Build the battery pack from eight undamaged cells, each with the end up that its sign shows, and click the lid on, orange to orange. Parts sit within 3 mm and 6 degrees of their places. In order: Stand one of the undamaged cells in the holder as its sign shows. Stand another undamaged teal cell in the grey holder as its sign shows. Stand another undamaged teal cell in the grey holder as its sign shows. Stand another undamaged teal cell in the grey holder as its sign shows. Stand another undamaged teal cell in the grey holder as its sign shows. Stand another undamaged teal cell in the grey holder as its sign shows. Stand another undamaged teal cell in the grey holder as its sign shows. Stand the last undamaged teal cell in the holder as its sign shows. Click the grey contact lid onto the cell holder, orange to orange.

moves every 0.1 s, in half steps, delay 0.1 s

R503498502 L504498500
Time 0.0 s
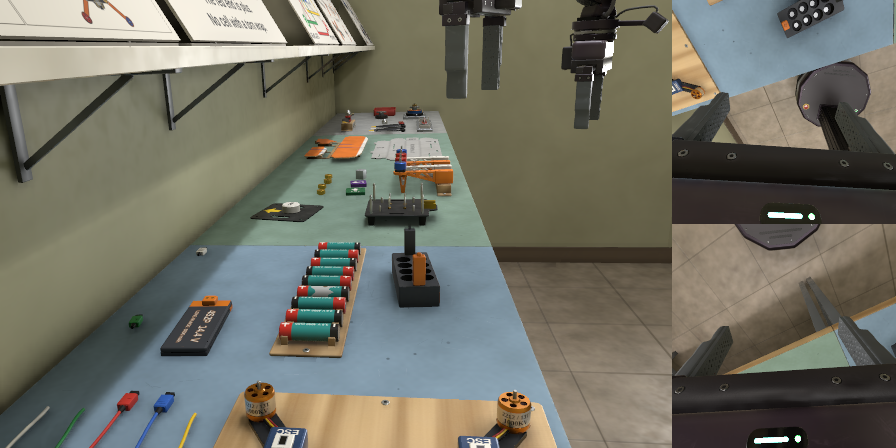C517 R601533493500600500449500414110e645412533 L537513420500600500552500586110e589428368

B500502500
R503500499 B499508501
B497515502
B496523502
L500500493 B495530503
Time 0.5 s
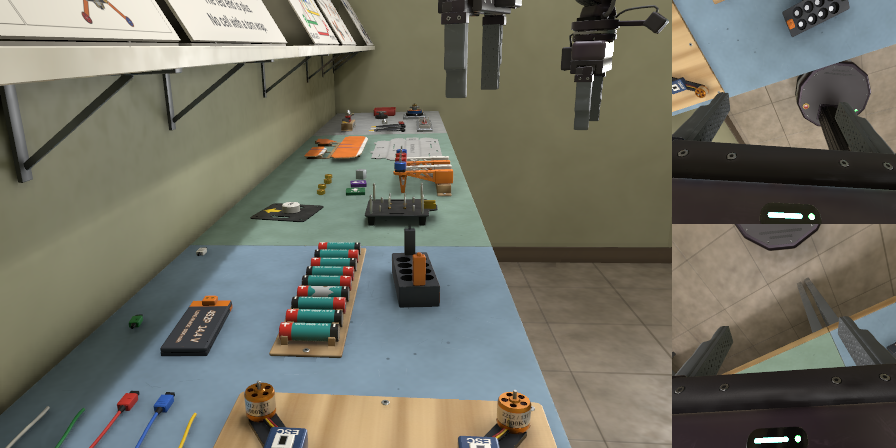C517 R600533489500600500449500414110e644413530 L536512417500600500551500586110e588428365

B493536504
B492541505
B492546505
B491550505
B490553505
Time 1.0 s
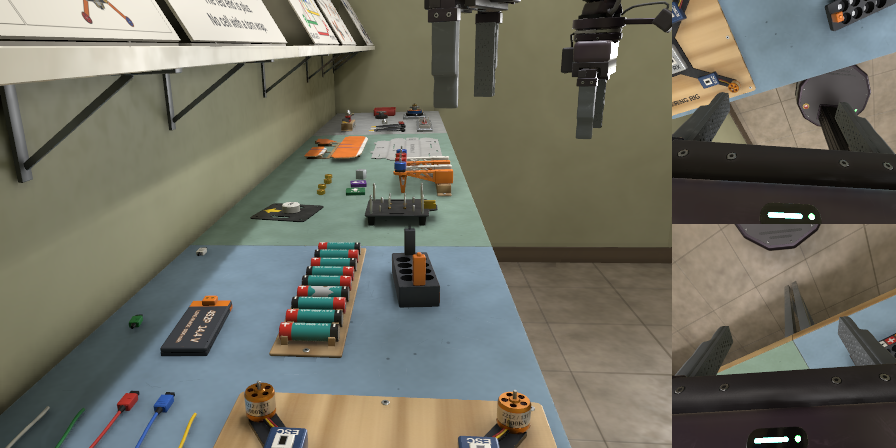C517 R591533466500600500450500413110e635413510 L528512393500600500550500587110e582428344

B490555506
B490556506
B490556506
B491555506
B491553506
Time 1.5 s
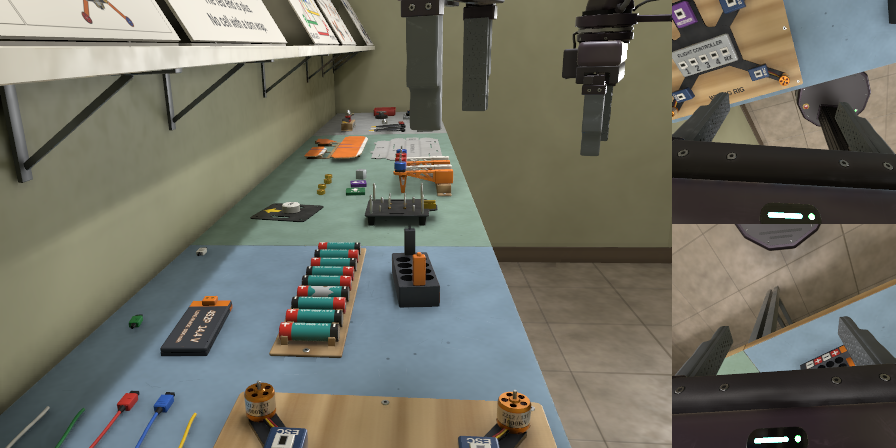C517 R580533435500600500452500412110e623413480 L519513360500600500548500588110e574428313

B491550505
B492546504
B493541504
B494535504
B495529504
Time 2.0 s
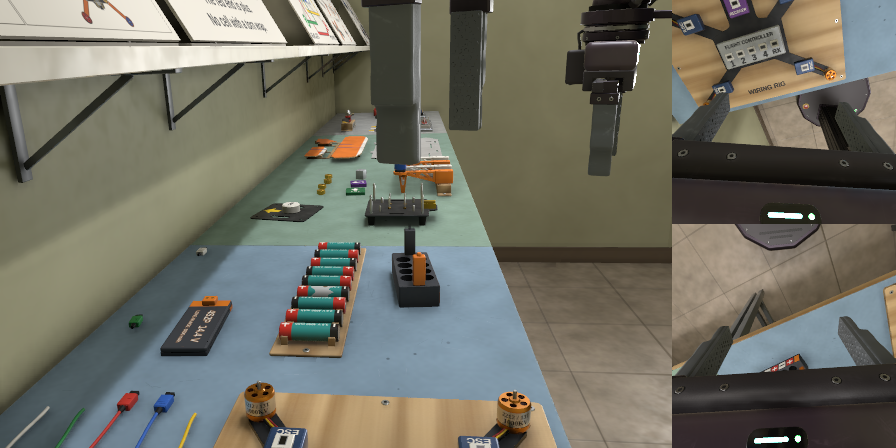C517 R571533409500600500454500411110e613413454 L511513333500600500546500589110e567428286

B496522503
B497515501
B498507500
hold
hold
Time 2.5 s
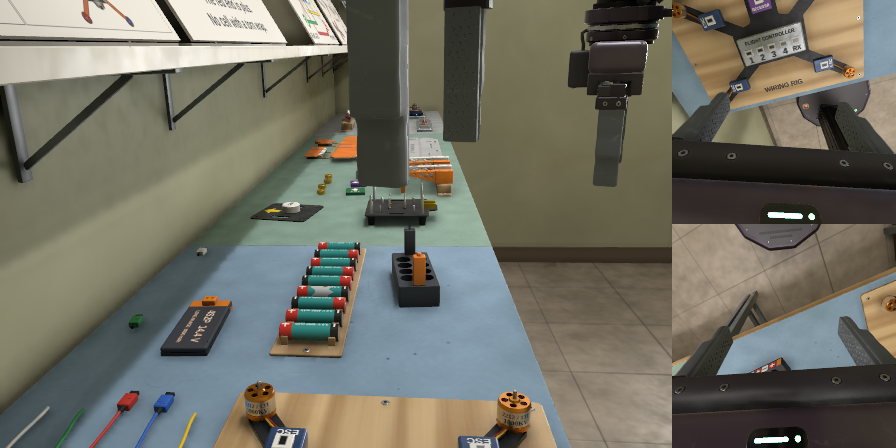C517 R568533400500600500454500411110e610412444 L509513323500600500546500589110e565428275

hold
hold
hold
hold
hold
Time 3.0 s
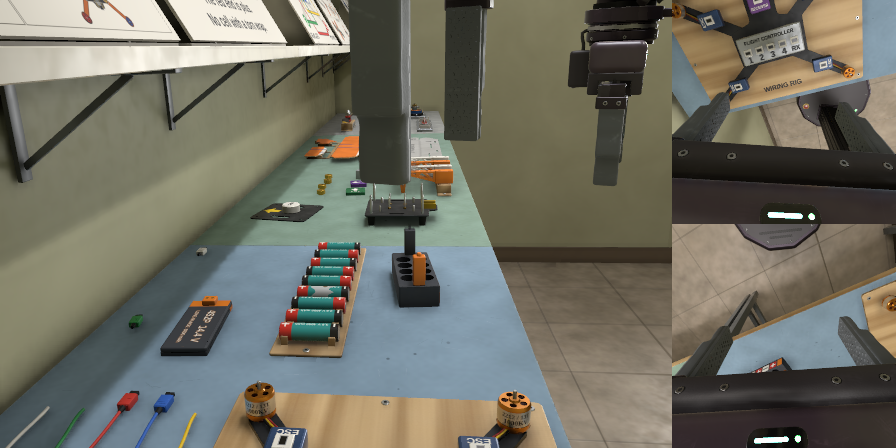C517 R568533400500600500454500411110e609413444 L509513324500600500546500589110e565428275

hold
R500500504499504502460
R483506513500520504460
R462512524501540510460
R437520539498564515500
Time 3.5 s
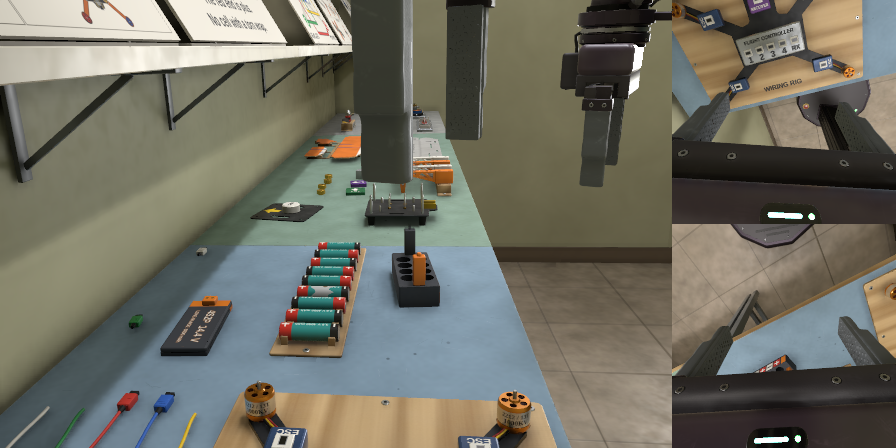C517 R565534402498600500445499416110e609413444 L509512324500600500546500589110e565428275

R417526548495584520460
R411530553492592521460
R411532553489592522460
R412532552485592524460e464546525
R412532552483590525460e465550526
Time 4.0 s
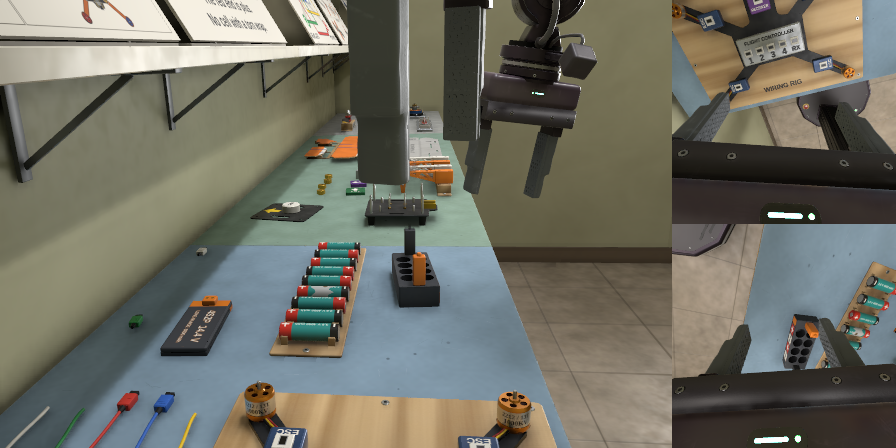C517 R542542415481598502403481482069e600423452 L509513324500600500546500589110e565428275

R410532551480590525465e465574549
R410536551475590525500e468586553
R412538552471588524500e475592553
R413540550468586525500e477596545
R417544548465584526500e483594536
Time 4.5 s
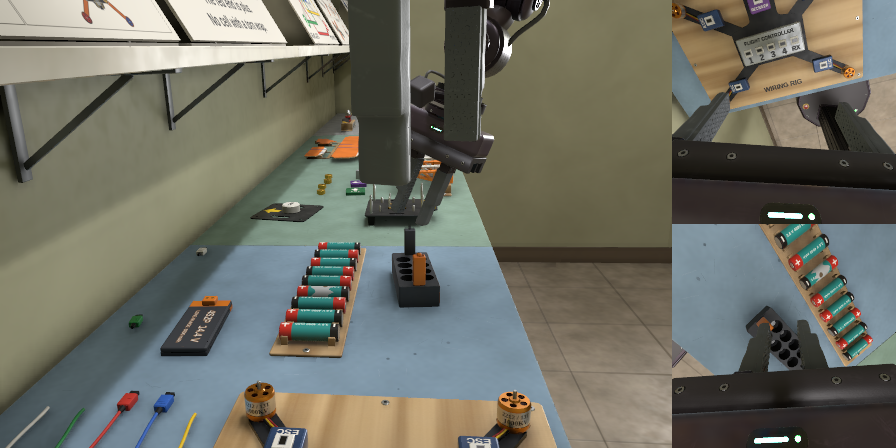C517 R517552429462593504430469564027e592442464 L509513324500600500546500589110e565428275

R420548547463584526500e485588524
R423554545460582527500
R432558538457576528500
R457550525466558521500
R482536515477536514500
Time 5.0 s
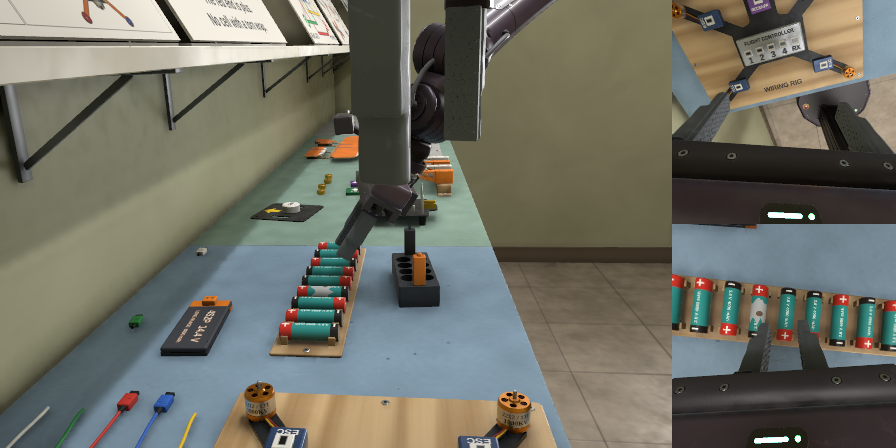C517 R496568441446584507501492600027e588467470 L509513324500600500546500589110e565429275

R495516504490516508500
R502502501498504503500
R501496498499500502500
hold
hold
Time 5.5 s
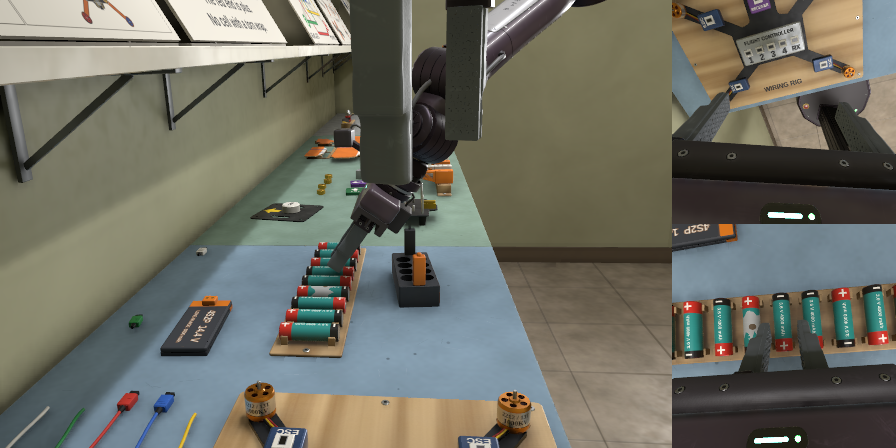C517 R494571441443582507513500599027e588474471 L509513324500600500546500589110e565429275

hold
R504496500
hold
hold
hold
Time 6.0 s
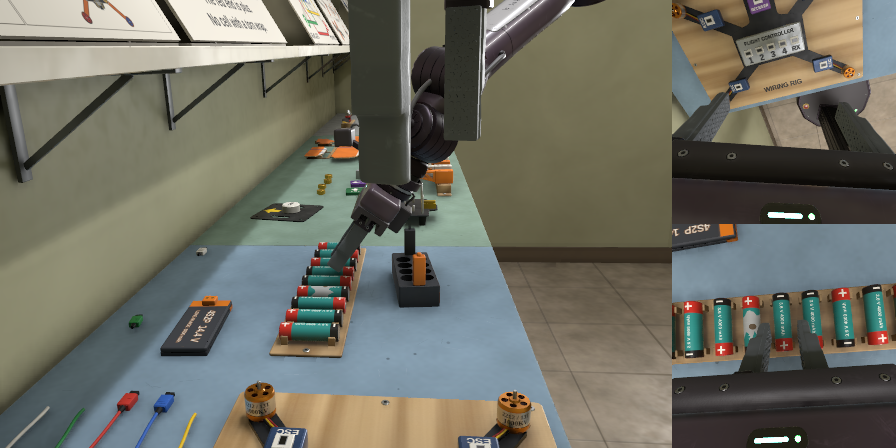C517 R495571442443582507513500599027e589474472 L509513324500600500546500589110e565428275

R501510498
R502524497
R504530498
R503526499
R502516501
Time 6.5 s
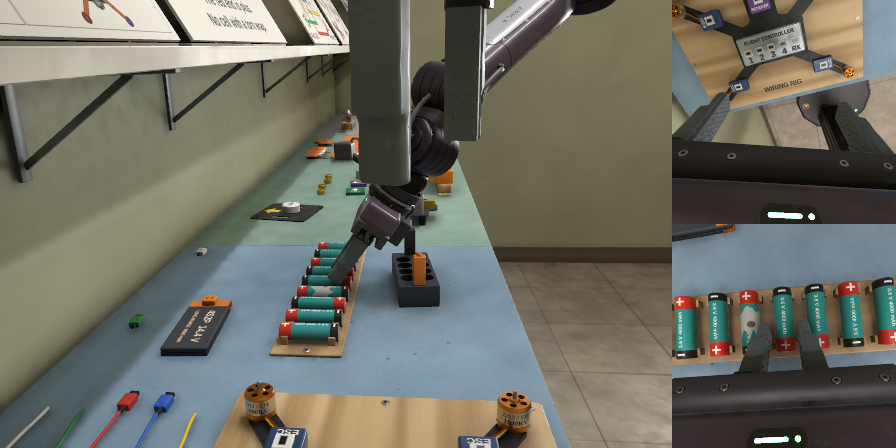C517 R494576441443582507513500599027e588476470 L509513324500600500546500589110e565428275

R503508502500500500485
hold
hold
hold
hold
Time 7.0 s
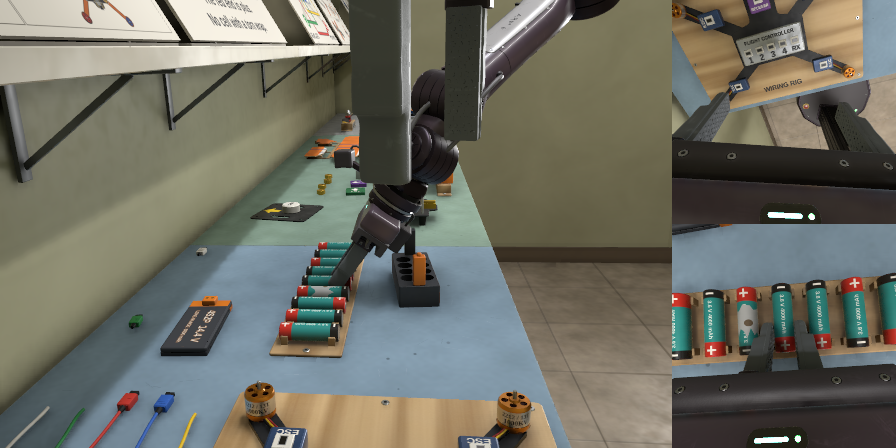C517 R494578441443582507513500599020e587478470 L509513324500600500546500589110e565428275

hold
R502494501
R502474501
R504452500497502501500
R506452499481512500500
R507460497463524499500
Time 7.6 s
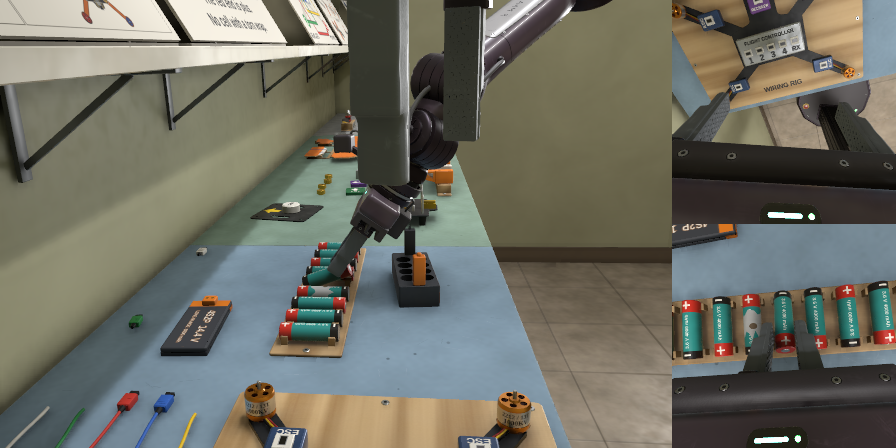C517 R494571441443582506514503599021e588475471 L509513324500600500546500589110e565428275

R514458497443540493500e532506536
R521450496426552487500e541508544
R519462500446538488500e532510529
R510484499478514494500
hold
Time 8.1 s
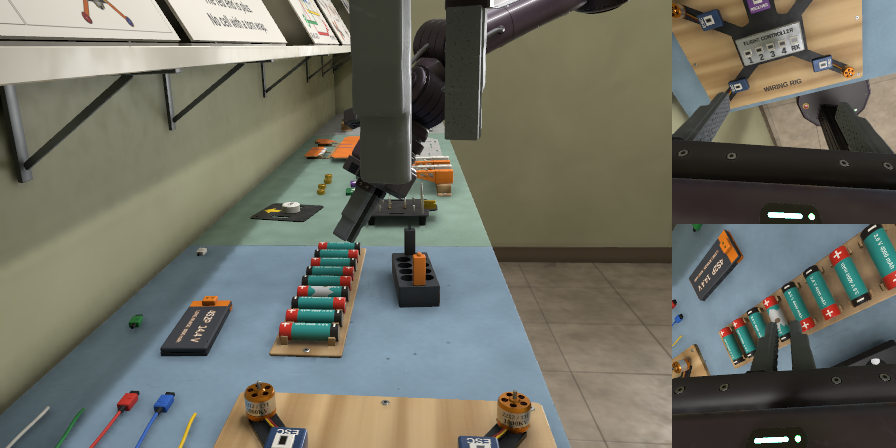C517 R498561440448584484547544577012e598476481 L509512324500600500546500589110e565428275

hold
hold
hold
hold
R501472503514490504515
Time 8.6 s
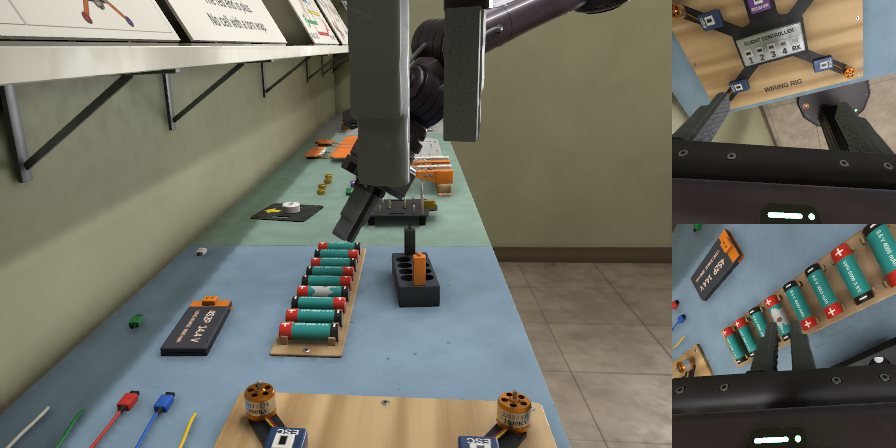C517 R498561440449584484547544577012e598476481 L509513324500600500546500589110e565428274

R496460502533476508500
R490508501552464511500
R488568504562458510500
R490574505552464506500
R497550505533476504500
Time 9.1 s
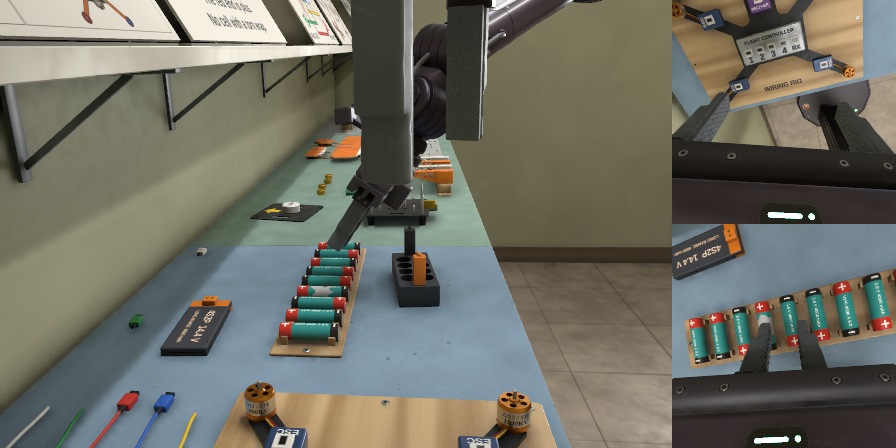C517 R495566440444583502520510597027e592473476 L509513324500600500546500589110e565428274

R504524505515490502500
hold
R504498500500500500500
hold
R501500498
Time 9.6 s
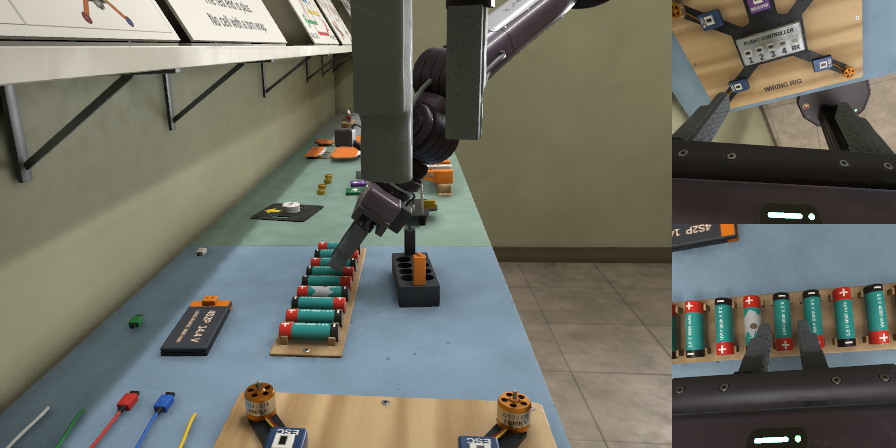C517 R495571441443582507512500599027e589474472 L509512324500600500546500589110e565428275

R501512498
R501524498
R503528499502500501500
R503524499
R503516499
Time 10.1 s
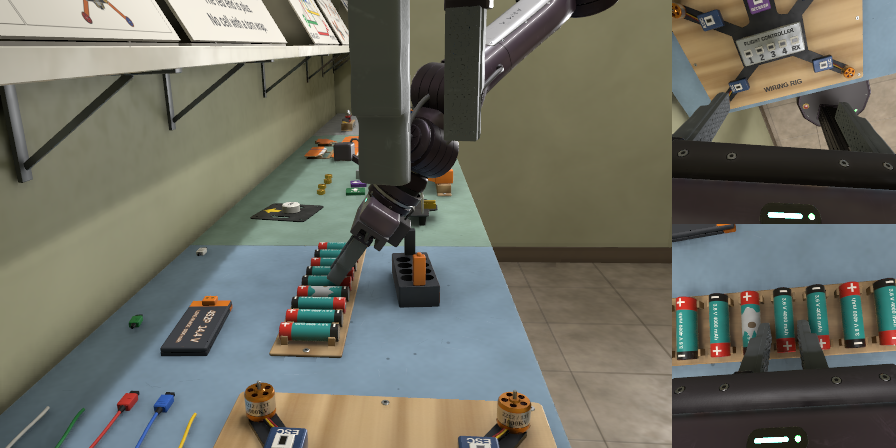C517 R494576441443582508513500599027e588477471 L509513324500600500546500589110e565428275

R504508500500500500485
hold
R502498501
R502498501
hold
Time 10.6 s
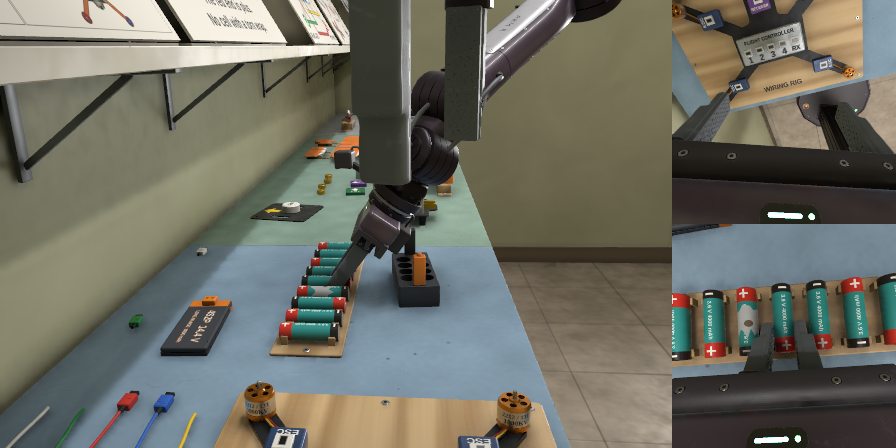C517 R494578441443582508513499599020e587479470 L509513324500600500546500589110e565428275

hold
R503494499
R503474499
R503452499496502500500e502468508
R504452500481512500500e511476516
R507460500463524499500e523496528
R514458497443540493500e536512541
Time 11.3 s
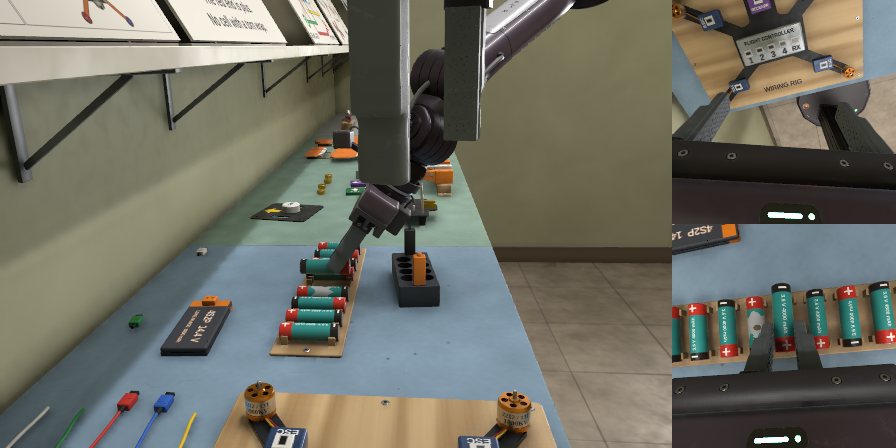C517 R494571440443582505516506598020e589474472 L509513324500600500546500589110e565427274

R521448496426552487500e544516546
R530446497421556480500
R538446500422556474500
R548454499424556467500
R552458499427554462500
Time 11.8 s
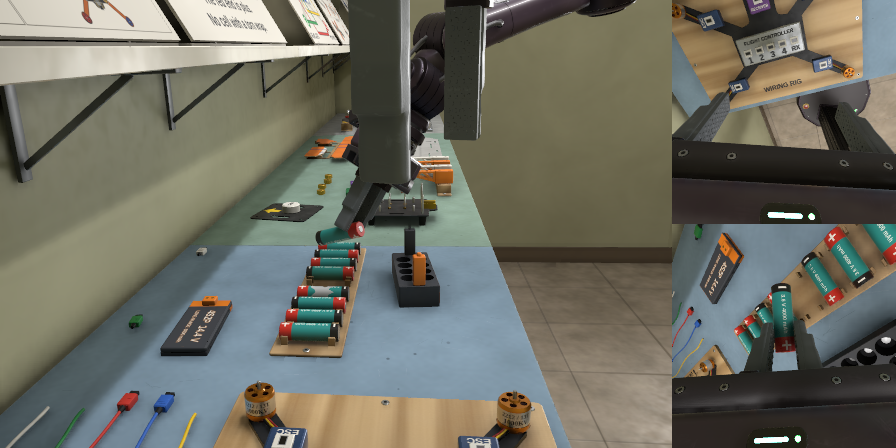C517 R500558440451584475561553558020e601478484 L509512324500600500546500589110e565428275

R556466501429554454500
R559472503431552448500
R562480505434550443500
R562488505439544442500
R547500503456532454500e512518503
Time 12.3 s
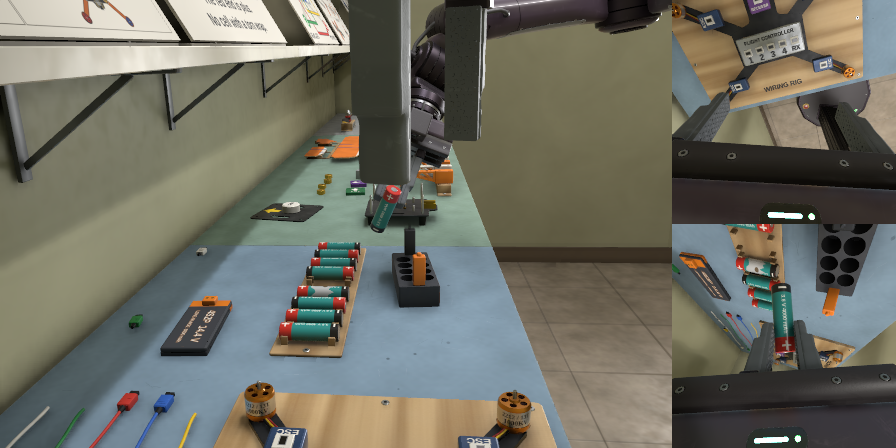C517 R515549440466574442594531484020e613485491 L509513324500600500546500589110e565428275

R528508501472520469500e501508498
R512506500486510484500e495504497
Re493506496
hold
R503498499
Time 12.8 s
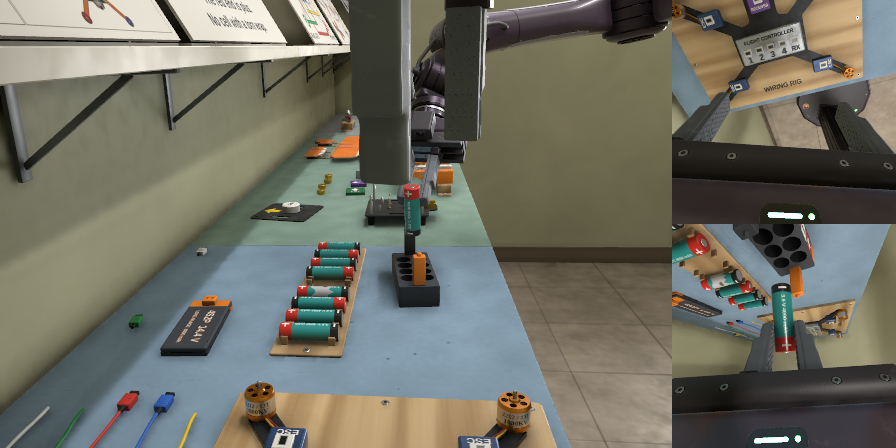C517 R522550441473567430593500464020e616488492 L509513324500600500546500589110e565428275

hold
hold
R497502482492500502500
R490508466485500505500
R492520467485500505500
R495530481488500504500
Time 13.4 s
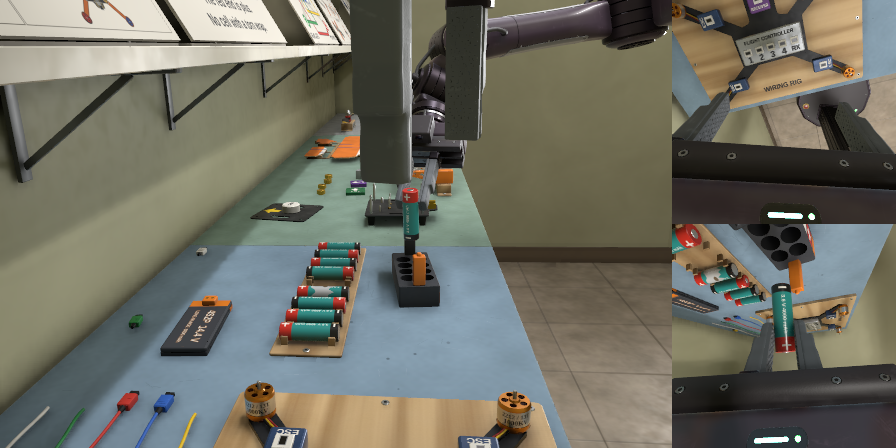C517 R521551437472562427593499464020e615491491 L509513324500600500546500589110e565428274

R500542493
R502550497
R503548499
R504544500
R503536499
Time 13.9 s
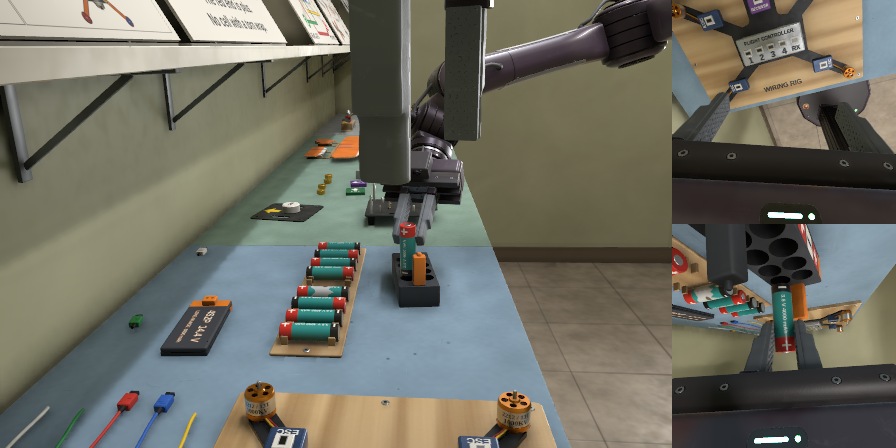C517 R519562434471558424593499464020e613497488 L509513324500600500546500589110e565428274

R503530499
R503516502
hold
hold
hold
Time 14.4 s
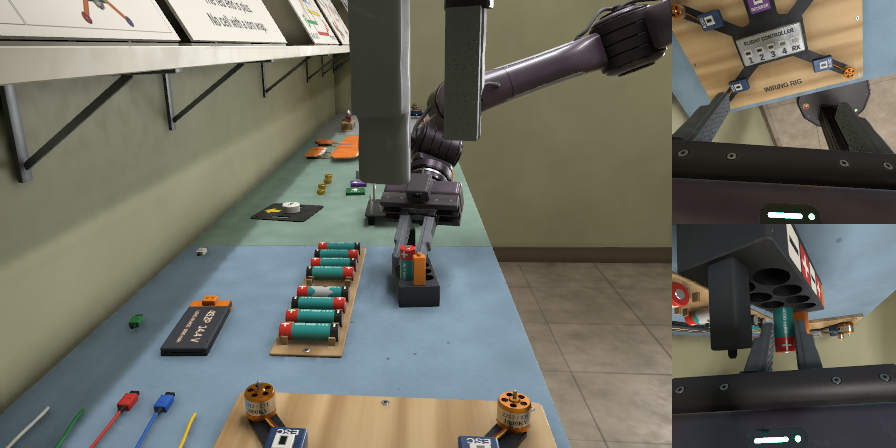C517 R520569434471558424593499464020e612500486 L509513324500600500546500589110e565428274

hold
R503498499500500500510
R503498499500500500506
hold
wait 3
R502494501
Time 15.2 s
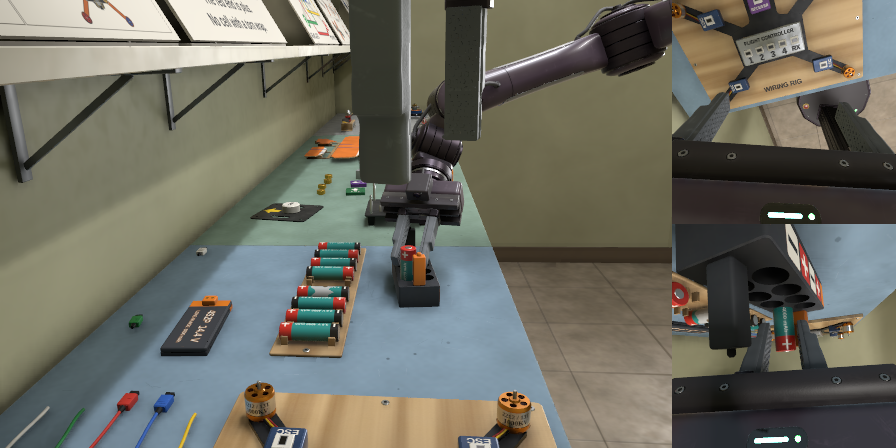C517 R520569434471558424593499464026e612500486 L509513324500600500546500589110e565428274

R502474501
R502452501501500503500
R502450501511496516500
R500456504524488529500
R490450508538478545500e514458520
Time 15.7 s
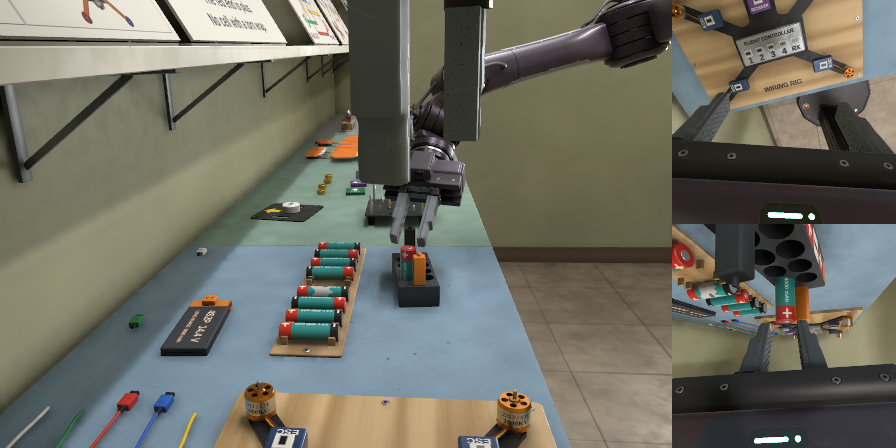C517 R519560435468560427594509466026e615497489 L509513324500600500546500589110e565428274

R480440514553472556500
R469440521561468558500
R458448526564466553500
R446470530567462548500
R438494532569460545500
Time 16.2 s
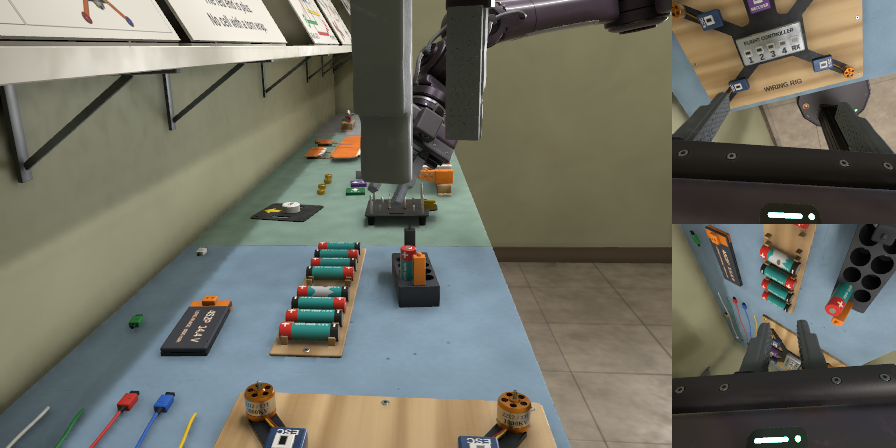C517 R510546440452573451579560513026e617484493 L509512324500600500546500589110e565428275

R443522531570460538500
R456546529573460533500e460482478
R471562524577458528500e459490475
R481568519577458524500e458496472
R489572514577458517500
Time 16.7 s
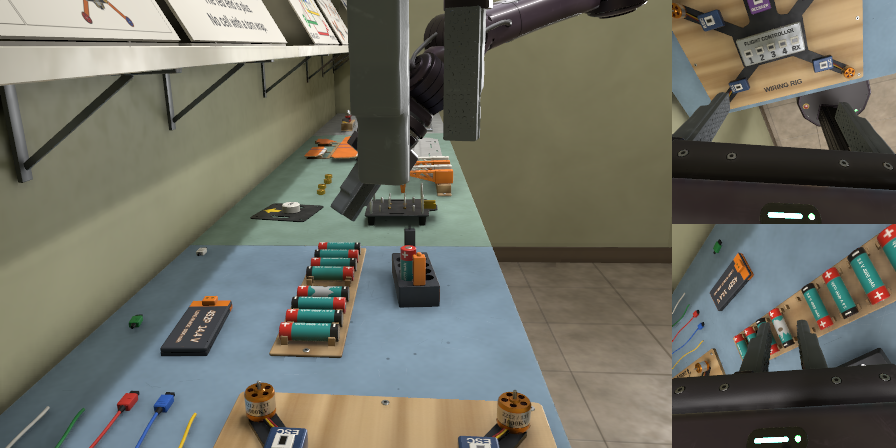C517 R497557447441579483540547579026e606478488 L509513324500600500546500589110e565428275

R494568513575460511500
R499550509560470506500
R501532506536482503500
R502514504516492500500
hold
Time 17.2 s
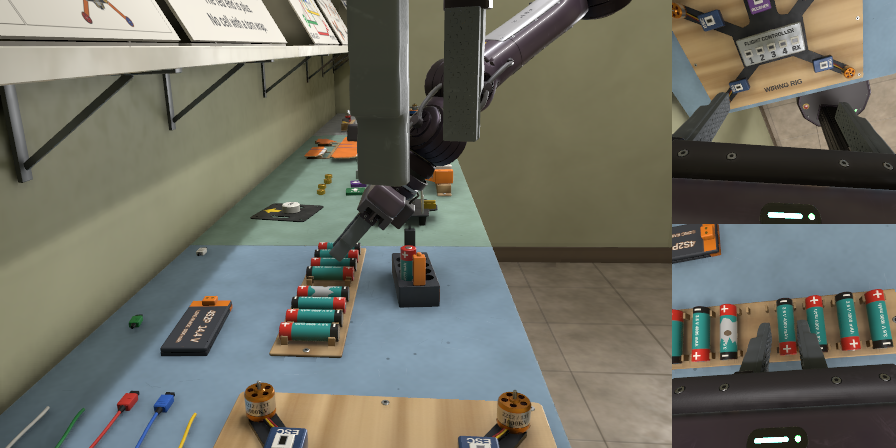C517 R495571450436577507512501599026e596478480 L509513324500600500546500589110e565428275

R504498500
R504498500
R504500500
R503512499
R503524499
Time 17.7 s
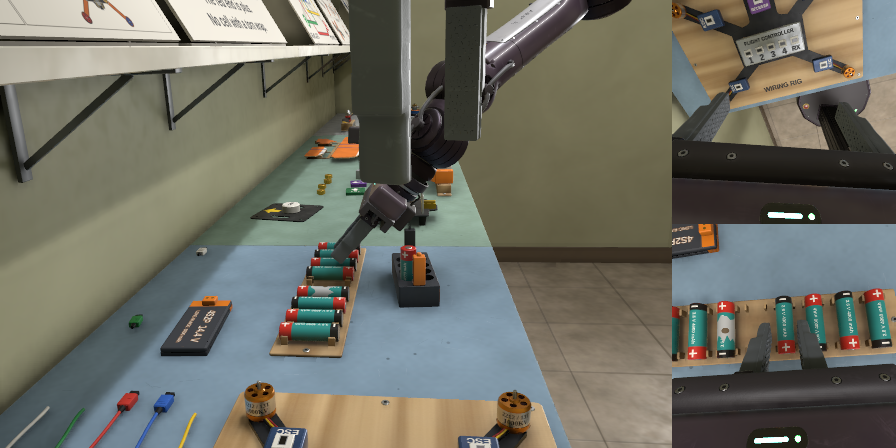C517 R495571450436577508512500599026e596478479 L509513324500600500546500589110e565428275

R503526502
R503524502
R503518499
R503508499500500500486
hold
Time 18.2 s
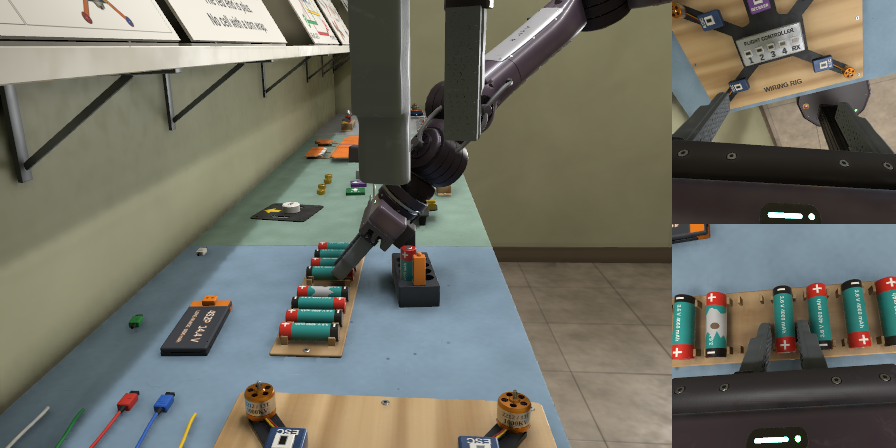C517 R495578450436577508512500599026e595482478 L509513324500600500546500589110e565428275

hold
hold
hold
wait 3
R503496499
R503474499
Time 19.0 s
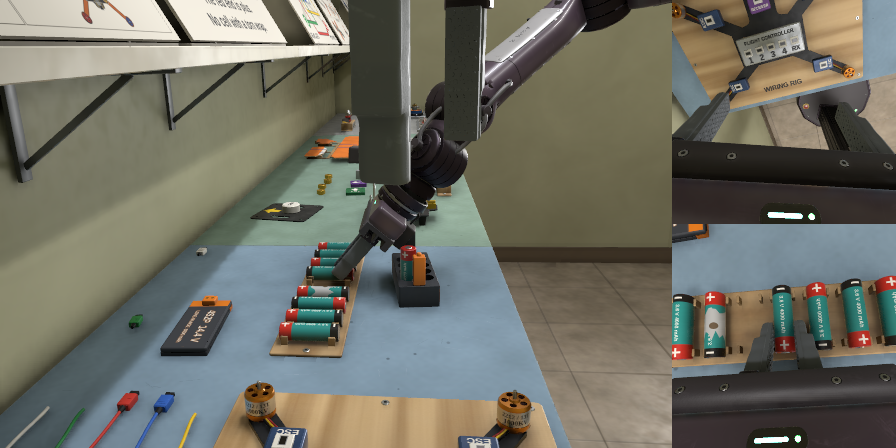C517 R495578450436577508512500599020e595482478 L509513324500600500546500589110e565428275

R503450499497502501500
R504450500485514502500
R508460498466528502500
R517456496444542503500e536508529
R526448492428554503500e548506536
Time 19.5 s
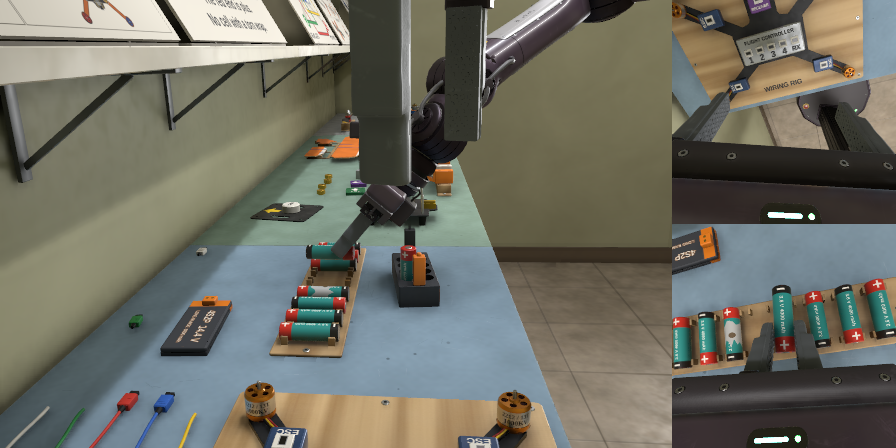C517 R496568449436577505523513596020e598480482 L509513324500600500546500589110e565428274

R537448490424560498500e554516535
R544452485422560494500e557522533
R550458484422560490500
R554464484422560485500
R556468485422558482500
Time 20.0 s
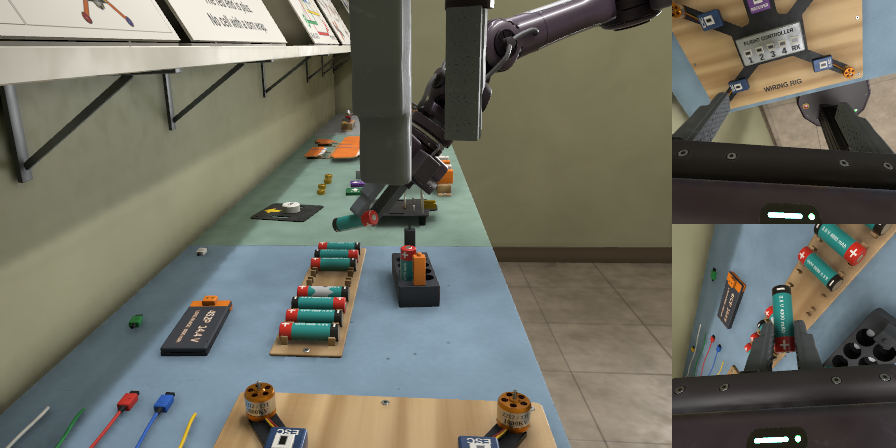C517 R506555446436576485566563541020e614483492 L509513324500600500546500589110e565428274

R559474484422558478500
R563478485422558474500
R564482483424556470500
R564490483425554466500e555508510
R562496484428552465500
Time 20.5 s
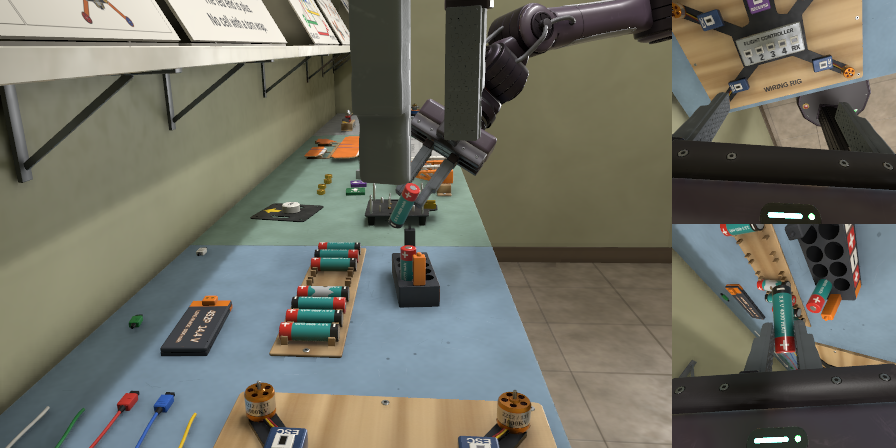C517 R522549442439572465578544455020e632489497 L509513324500600500546500589110e565428275

R543502487447538472500
R526506492467524482500
R511504497483512490500
R504502498495502497500
R501500498
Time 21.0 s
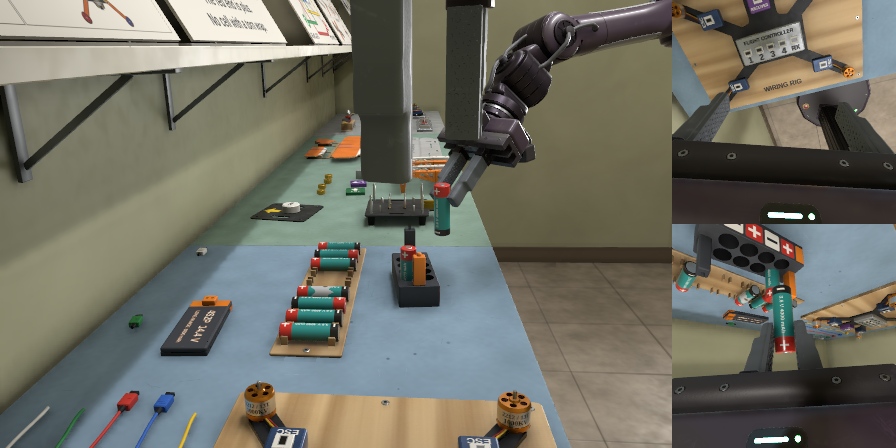C517 R532549439442567454563500422020e642491498 L509512324500600500546500589110e565428275

hold
hold
hold
R487502487498500503500
R472508476497500505500 L503500499
R473522479
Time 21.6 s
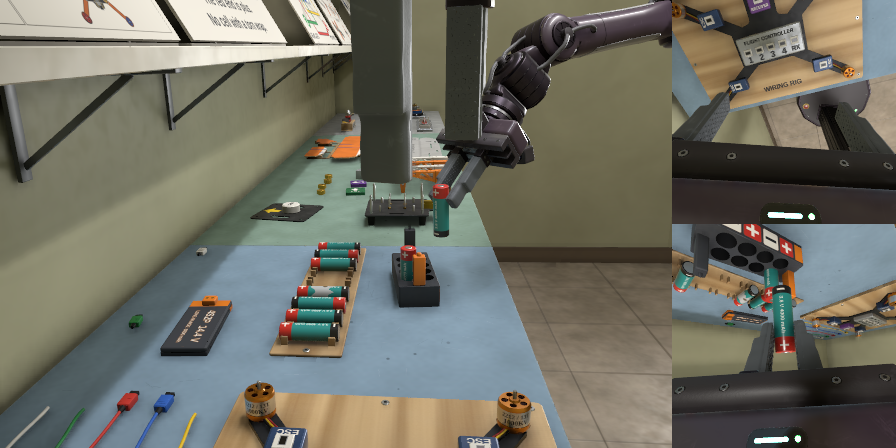C517 R531550438442566453563500422020e640491498 L509512324500600500546500589110e565428275

R483532485498500503500
R494542491
R501548498
R504548500
R503544502e491512495
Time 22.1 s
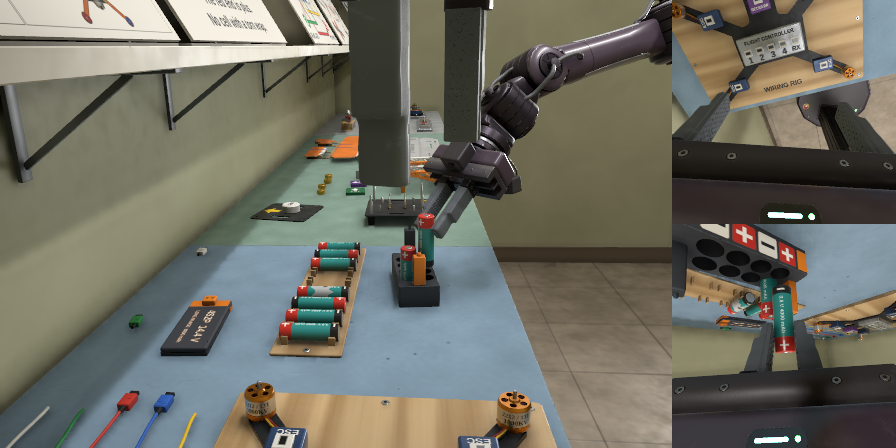C517 R526560434441564452563500423020e636497495 L509513324500600500546500589110e565428274

R502538501
R503530499
R503514499
R504504500
hold
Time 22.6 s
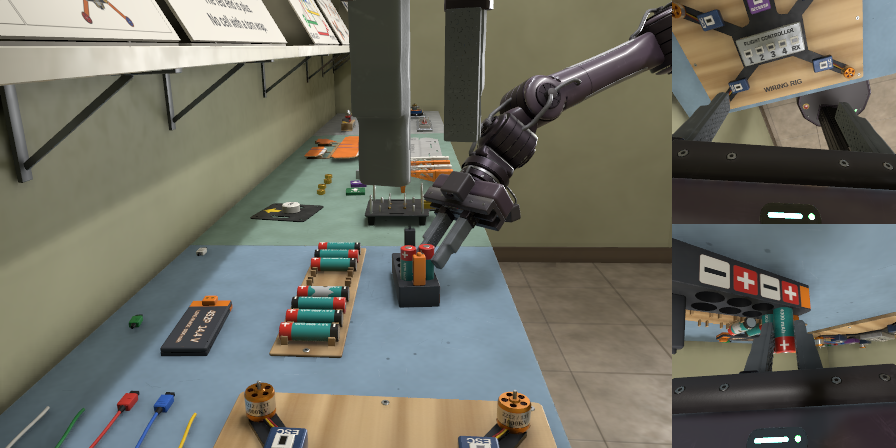C517 R526569434441564452563500422020e634500494 L509513324500600500546500589110e565428275

hold
R502498501500500500510
R502498501500500500506
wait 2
R503494499
R503474499
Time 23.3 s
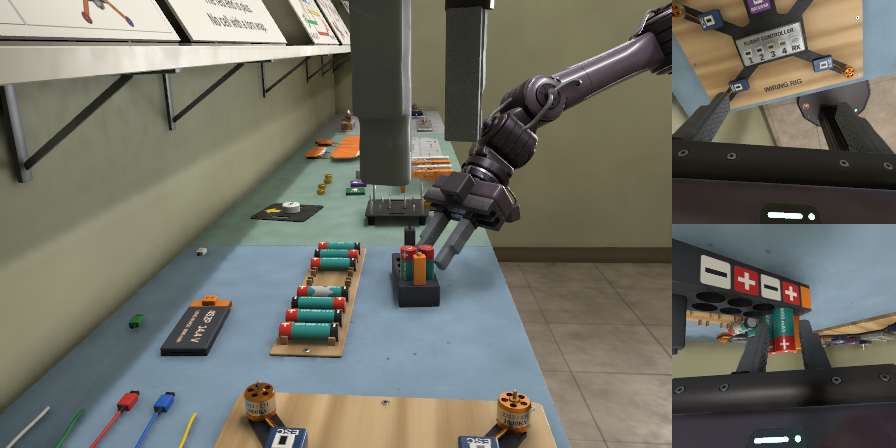C517 R526569434440564452563500422030e634500494 L509513324500600500546500589110e565428275

R503452499502500501500
R498452496516490508500
R487460490533478518500
R471468475553464528500
R456472461569452533500
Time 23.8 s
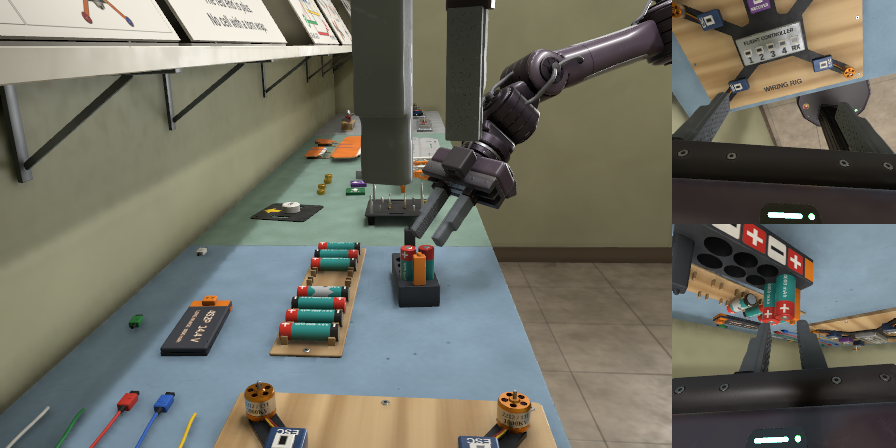C517 R525559433440566455568514429026e633496495 L509513324500600500546500589110e565428275

R447480453575448534500e412474479
R446490450577446531500
R446498450579444528500
R448502451580444523500
R448508454580444519500
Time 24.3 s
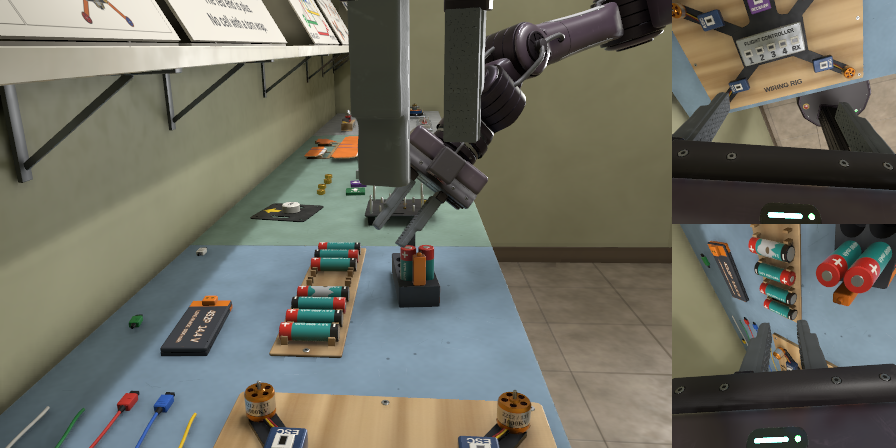C517 R510556421436573474576565498026e610490488 L509513324500600500546500589110e565428275

R448514454579442516500e403460424
R450522455578440510500e410460414
R451528458578440506500e416466399
R457540462578440503500e428476392
R467548470575444499500e440486391
